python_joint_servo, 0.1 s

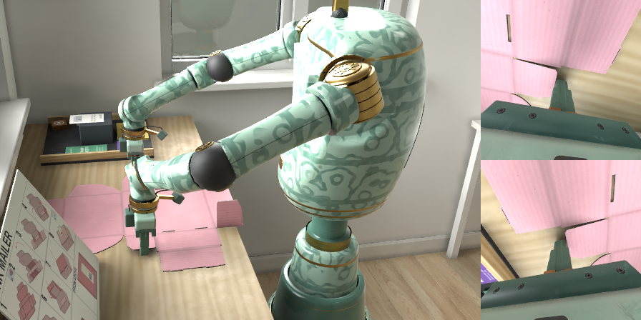R joints 67 23 -86 46 98 -78 34, 570 -253 18, 4 1 -100, -21 98 1, 0. L joints 71 25 -102 76 93 -76 91, 486 151 18, 4 1 -100, -20 98 1, 0. Torso joints 430. Base. Camera 298 1285 839, -3 -89 -45, -100 2 4
right.servo_j([1.165, 0.410, -1.504, 0.806, 1.718, -1.359, 0.602])
right.gripper.move(0.000)
left.servo_j([1.246, 0.438, -1.783, 1.327, 1.629, -1.328, 1.583])
left.gripper.move(0.000)
torso.move(0.430)
base.move(0.000, 0.000, 0.000)

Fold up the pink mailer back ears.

right.servo_j([1.161, 0.399, -1.506, 0.803, 1.711, -1.355, 0.619])
left.servo_j([1.244, 0.414, -1.781, 1.308, 1.628, -1.330, 1.589])
